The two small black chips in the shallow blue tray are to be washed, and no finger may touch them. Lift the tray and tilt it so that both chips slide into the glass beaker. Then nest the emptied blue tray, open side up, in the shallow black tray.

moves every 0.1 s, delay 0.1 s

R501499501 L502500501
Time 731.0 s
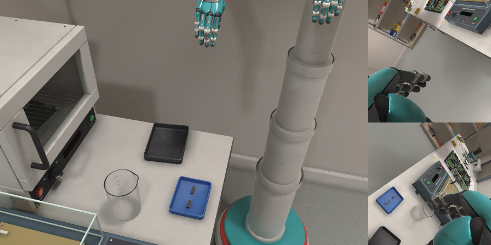C542 R516582417500600500476500403064t510492581i514570582m503570583r492570580l481569568e520539488 L561563404500600500525500597063t510508581i514431582m503430583r492430580l481431568e611556423

Rt500499500i500502500
Rt500495498i500507497m500504498r500502499 L501499501
R502500501t499489494i500513493m500510495r500507496l500504498
Rt499486491i500516489m500515491r500511494l499508494
Rt500488490i500512490m500512491r500515490l498513489
Rm500509493l499510490
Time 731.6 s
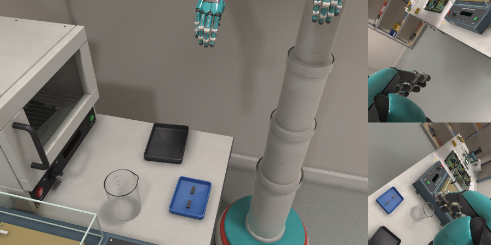C542 R516582417500600500476500403064t509480575i514582576m503581576r492578576l481573564e520539488 L561563404500600500525500597063t510508581i514431582m503430583r492430580l481431568e611555423

Ri500503496r500507494
hold
Rt500500501i500499501m500499501r500499500
R500493497499503500500t500504504i500495504m500495504r500495504l500499501
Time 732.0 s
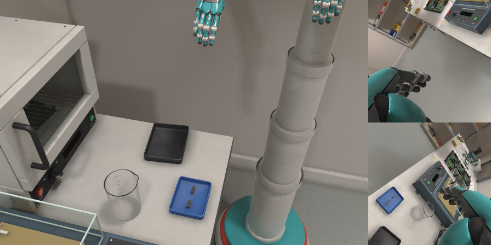C542 R516582417500600500476500403064t510476570i514587570m502588571r492588569l481580558e520539488 L561563404500600500525500597063t510508581i514431582m503430583r492430580l481431568e611555423

R498483491499507500500
R496474485499512500500t500504503i500496503m500496503r500496503
R494468480498517499500t500503502i500498501m500498500
R494467478497519499500t501515507i500491504m500495501l500501499
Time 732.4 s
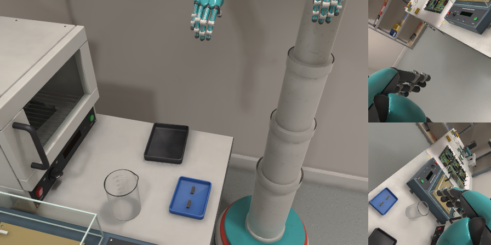C542 R515574412501600499463499407064t510480574i514582574m503582575r492582573l481578560e520543482 L561563404500600500525500597063t510508581i514431582m503430583r492430580l481431568e611555423

R494470478497519499500t500501501i500499500m500499500
R493474479498519499500t500510504i500493503m500496502
R493477480498519499500t500493497i500504499m500502500
R494481481498519499500t500494497
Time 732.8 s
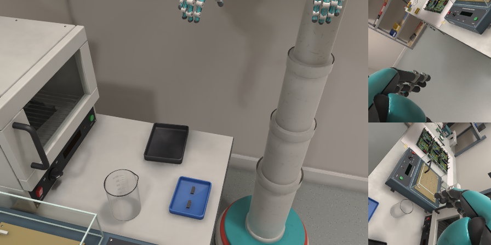C542 R511562403502600495439497421064t510488578i514576577m503579576r492582573l481579560e518549466 L561563404500600500525500597063t510508581i514431582m503430583r492430580l481431568e611555423

R495485482497519499500i500505498
R495489483497519499500
R495493484498519499500
R496497484498519499500
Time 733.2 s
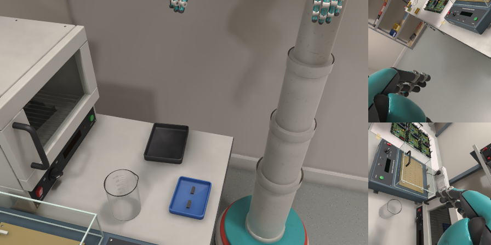C542 R508557395501600491419496442064t510481575i514581575m503581576r492582573l481579560e519551452 L561563404500600500525500597063t510508581i514431582m503430583r492430580l481431568e611555423

R497500484497518500500
R497504485497518500500
R497509486498519499500
R498513487498519499500
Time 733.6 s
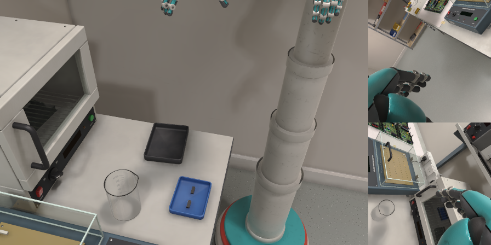C542 R506558387499599487406495466064t510481575i514582575m503581576r492582573l481579560e523552443 L561563404500600500525500597063t510508581i514431582m503430583r492430580l481431568e611555424

R499516487497519499500
R499520488497519499500
R500524488498519499500
R501528488498519499500
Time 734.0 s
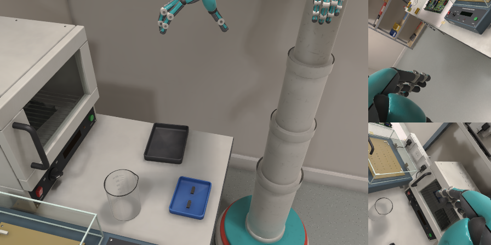C542 R505566381497599484400496494064t510481575i514582575m503581576r492582573l481579560e529552437 L561563404500600500525500597063t510508581i514431582m503430583r492430580l481431568e611555424

R501531488497519499500
R502530490497516499500
R502525492498513500500
R502517496499508500500
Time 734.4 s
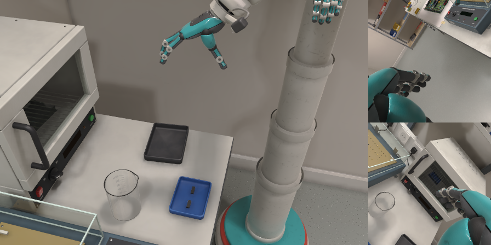C542 R505578376495598482402498519064t510481575i514582575m503581576r492582573l481579560e534551431 L561563404500600500525500597063t510508581i514431582m503430583r492430580l481431568e611555424

hold
R502500501500501500500
hold
R501499501
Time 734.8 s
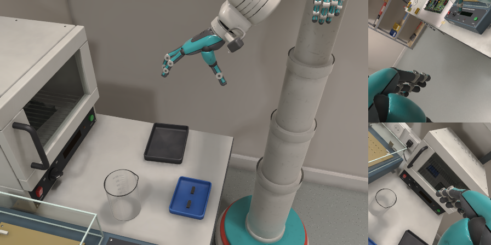C542 R505581375494598482403498524064t510481575i514582575m503581576r492582573l481579560e535551430 L561563404500600500525500597063t510508581i514431582m503430583r492430580l481431568e611555424

R501501501 L502501501
R501504501e496503499 L502504501e500504499
R501508501e496508499 L501509501e500509499
R501512501e498514499 L501513501e499514499
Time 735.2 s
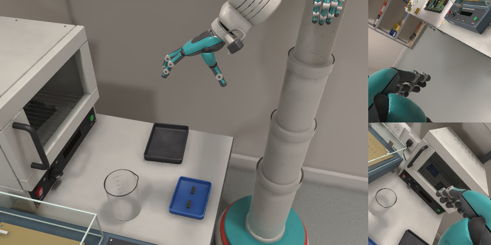C542 R505583375493598482403498524064t510481575i514582575m503581576r492582573l481579560e534552430 L561564404500600500525500597063t510508581i514431582m503430583r492430580l481431568e611557424

R501516502e500518499 L501517501e499518499
R501521502e500520499 L501521501e500521499
R501525501e500521498 L501525501e502522500
R501525501e500521498 L502526501e502522501
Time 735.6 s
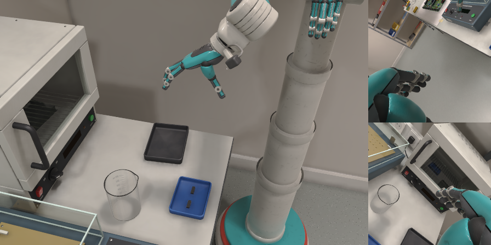C542 R505591375494598482403498524064t510481575i514582575m503581576r492582573l481579560e534561430 L561572404500600500525500597063t510508581i514431582m503430583r492430580l481431568e611566424

R502523501e500521498 L502524501e502522500
R502521501e500521498 L501521501e500521499
R501520501e500521498 L501521501e500521499
R501519501e500521498 L501520501e499521499
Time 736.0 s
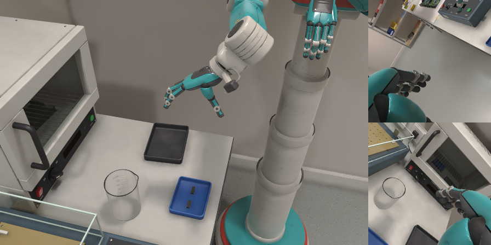C542 R505602375493598482403498524064t510481575i514582575m503581576r492582573l481579560e534570430 L561583404500600500525500597063t510508581i514431582m503430583r492430580l481431568e612575424

R501520501e500521498 L501520501e499521499
R501521501e500521498 L501521501e500521499
R501520501e499521499 L501521501e500521499
R501520501e499521499 L502521501e500521500
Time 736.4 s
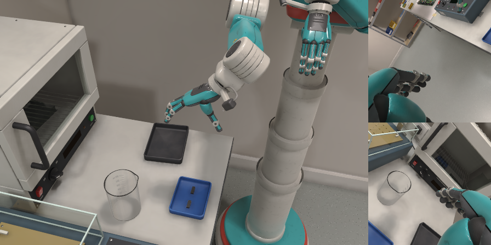C542 R505611375494598482403498524064t510481575i514582575m503581576r492582573l481579560e534579430 L561592404500600500525500597063t510508581i514431582m503430583r492430580l481431568e612584424

R501520501e500521499 L502520501e499521500
R501519502e500521499 L501519501e499521499
R501520502e500521499 L501520501e499521499
R501520501e500521498 L501520501e499521500
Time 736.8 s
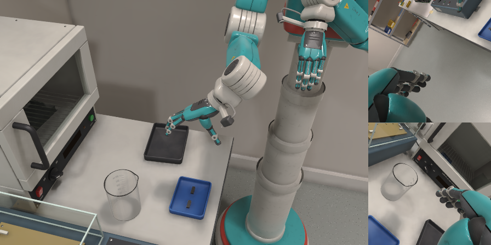C542 R505619375494598482403498524064t510481575i514582575m503581576r492582573l481579560e534588430 L561601404500600500525500597063t510508581i514431582m503430583r492430580l481431568e612593424

R501521501e500521498 L501521501e500522500
R501521501e499521498 L501521501e500522500
R501521501e499521498 L501521501e500522500
R502520501e500521498 L501521501e499521500
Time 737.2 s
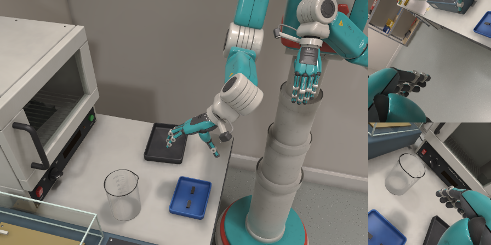C542 R505629375494598482403498524064t510481575i514582575m503581576r492582573l481579560e534598430 L561610404500600500525500597063t510508581i514431582m503430583r492430580l481431568e611603424

R501519501e500521498 L501520501e499521499
R501519501e500521498 L501520501e499521499
R501519501e499521498 L501520501e499521500
R501520501e499521498 L501521501501500500500e500521500
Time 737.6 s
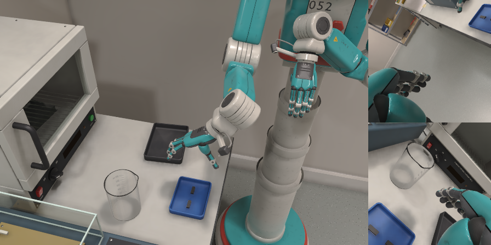C542 R505637375494598482403498524064t510481575i514582575m503581576r492582573l481579560e534607430 L561619404500600500525500597063t510508581i514431582m503430583r492430580l481431568e611612425

R501520501e500521498 L501522501e500521499
R501519501e500521498 L501521501e500521499
R501517501e499521498 L502518501e498521498
R501513501e499520498 L501514501501500500500e496520497
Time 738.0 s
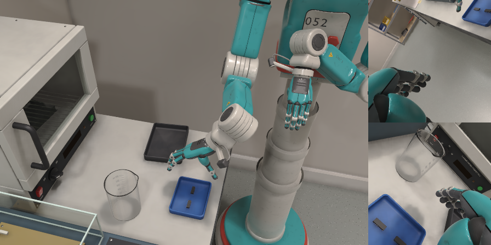C542 R505646375494598482403498524064t510481575i514582575m503581576r492582573l481579560e534616430 L561628404500600501525499597063t510508581i514431582m503430583r492430580l481431568e611621424

R501508501e499513498 L501509501e497513498
Re499505498 L501504501e499505499
hold
hold
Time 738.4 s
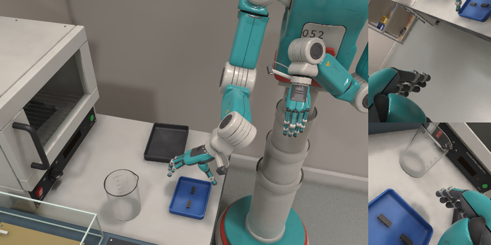C542 R505649375494598482403498524064t510481575i514582575m503581576r492582573l481579560e534620430 L561631404500600502525498597063t510508581i514431582m503430583r492430580l481431568e610624424

R502507501
R503515501
R502518501e495499500
R501518502e491498500
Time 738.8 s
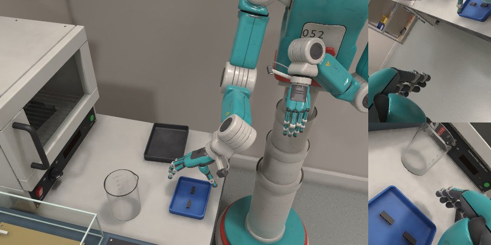C542 R505653375494598482403498524064t510481575i514582575m503581576r492582573l481579560e533620431 L561631404500600502525498597063t510508581i514431582m503430583r492430580l481431568e610624424

R501516502e493498499
R501513501e496498498
R501510501e497498497
R501508501e498498497
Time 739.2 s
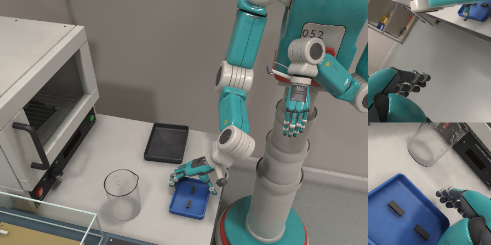C542 R505660376493598482403498524064t510481575i514582575m503581576r492582573l481579560e531619430 L561631404500600502525498597063t510508581i514431582m503430583r492430580l481431568e610624424

R501505501e498498497
R501503501e497498498
R501502501
hold
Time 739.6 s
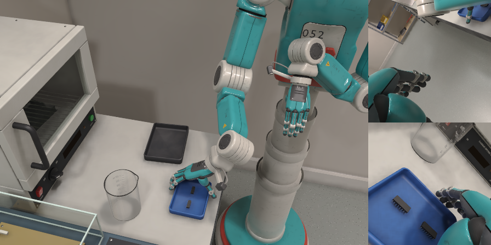C542 R505662376494598482403498524064t510481575i514582575m503581576r492582573l481579560e530619430 L561631404500600502525498597063t510508581i514431582m503430583r492430580l481431568e610624424

hold
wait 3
R502498501
hold
hold
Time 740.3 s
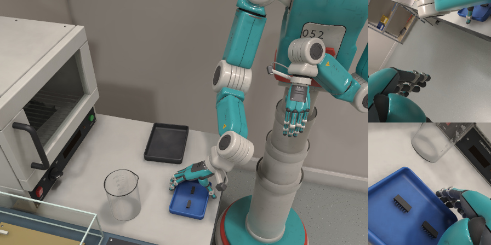C542 R505662376494598482403498524064t510481575i514582575m503581576r492582573l481579560e530619430 L561631404500600502525498597063t510508581i514431582m503430583r492430580l481431568e610624424

hold
Rt500507505i500488507m500488507r500489507l500490508
Rt500509506i500493505m500496503r500493505l500495505
Rt500508503i500495502m500498500r500494504l500495504
Rt500508502i500497500m500502498r500498501
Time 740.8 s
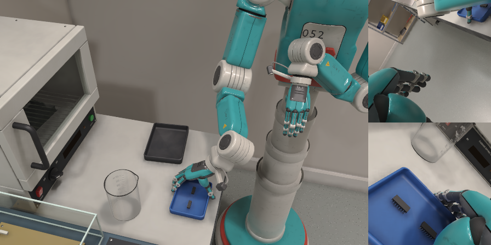C542 R506662376493598482403498524064t510484578i514577579m503576579r492575578l481573564e530619430 L561631404500600502525498597063t510508581i514431582m503430583r492430580l481431568e610624424

R501498501i500495501m500499500l500497502 L501500500
R501496501t499513504i500490505m500493504r500497501
R501491502t498513504i500489505r500496501
R501486502t498514504i500488504
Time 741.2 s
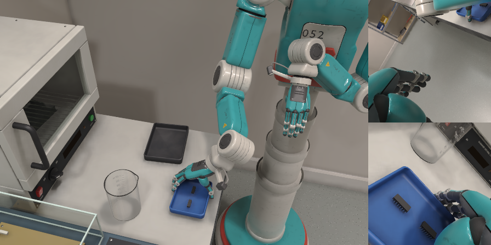C542 R505660376493598482403498524064t510487578i514575580m502574581r492574578l481572566e530619431 L561631404500600502525498597063t510508581i514431582m503430583r492430580l481431568e610624424

R501481501t499516504i500488504
R502476501t500518504l501500500
R502476501i499491503l500499501
R501480501
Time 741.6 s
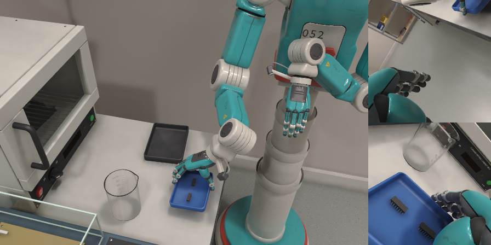C542 R506652376494598482403498524064t510488579i514574580m502574581r491574578l482571566e529619431 L561631404500600502525498597063t510508581i514431582m503430583r492430580l481431568e610624424

R500486501t500515504i499489504m500494501r501496501l500498501
hold
R501498501
Ri500491503m501495501l500501499
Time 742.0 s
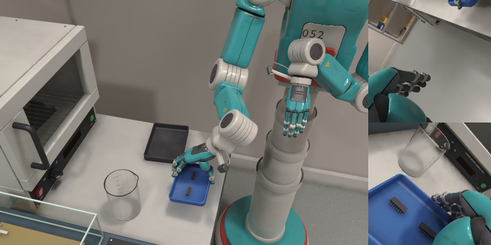C542 R505648376494598482403498524064t510487579i514573580m502574581r492574578l482569567e528619431 L561631404500600502525498597063t510508581i514431582m503430583r492430580l481431568e610624424

hold
R501497499500497500500
R501494495500493500500i500498500r500495502
R499491492500488500500t499515503i499504499m501493501r500494502l500499501
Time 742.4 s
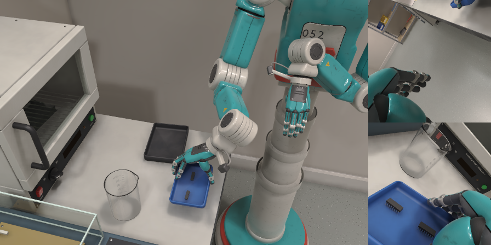C542 R505647375494598482402498520064t510489580i514566583m502575581r491575577l482571566e527618431 L561631404500600502525498597063t510508581i514431582m503430583r492430580l481431568e610624424

R497488490501484500500
R494485490503482500500t498513503m502492501r501492503l499498501
R493483493505481499500
R491482496507482498500t496512502m502491501r502490503
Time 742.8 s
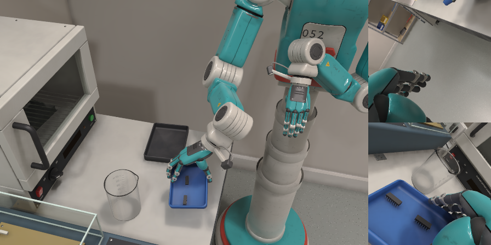C542 R503642371500599485400499495064t511490580i514568583m502576581r491575578l481569567e523616430 L561631404500600502525498597063t510508581i514431582m503430583r492430580l481431568e610624424

R489481499509483498500
R487481501510484498500e482486495
R486482503511484498500t496513502l500502499e482485495
R485483504512485499500e483485495
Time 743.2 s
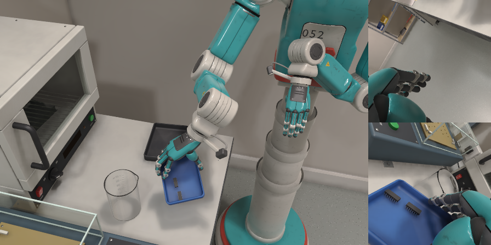C542 R497634371505600500404504471064t511490580i514568583m503576580r491575578l481569567e516611429 L561631404500600502525498597063t510508581i514431582m503430583r492430580l481431568e610624424

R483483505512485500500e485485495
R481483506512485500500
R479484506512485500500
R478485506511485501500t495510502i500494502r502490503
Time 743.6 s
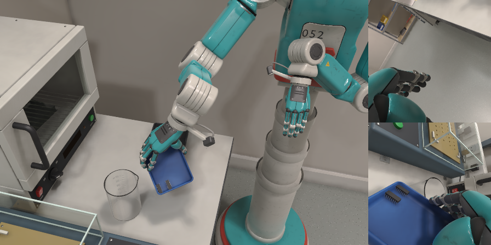C542 R489628373503598519413512452064t510491580i513570582m504572581r491576578l481571566e509604427 L561631404500600502525498597063t510508581i514431582m503430583r492430580l481431568e610624424

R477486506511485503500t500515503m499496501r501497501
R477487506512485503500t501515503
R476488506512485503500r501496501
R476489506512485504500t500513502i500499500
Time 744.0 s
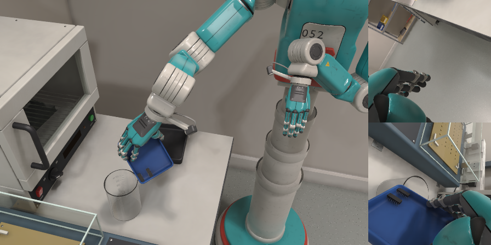C542 R478622376493594535425518436058t510500582i513564584m503570581r491574578l481571566e505598426 L561631404500600502525498597063t510508581i514431582m503430583r492430580l481431568e610624424

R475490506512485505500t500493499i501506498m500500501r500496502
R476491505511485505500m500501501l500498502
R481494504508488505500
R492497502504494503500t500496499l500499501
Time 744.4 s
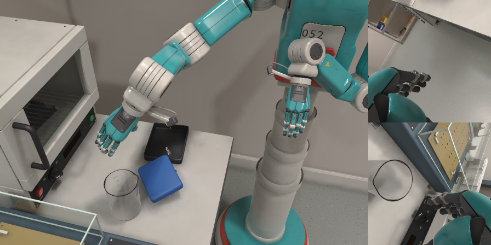C542 R467619377479586546438524426064t510494582i514569582m503570583r491570580l481570567e502592425 L561631404500600502525498597063t510508581i514431582m503430583r492430580l481431568e610624424

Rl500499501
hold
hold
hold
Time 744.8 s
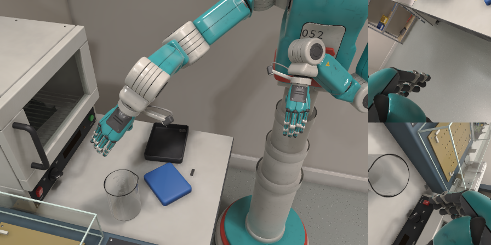C542 R467619377478586547439525425064t510492581i514570582m503570583r491570580l481569567e502592425 L561631404500600502525498597063t510508581i514431582m503430583r492430580l481431568e610624424

hold
hold
R508500505496503500500t500496498i500506497m500508496r500508496l501504497
R514502507492505499500t500489494i500512493m500512493r501510494l500508494
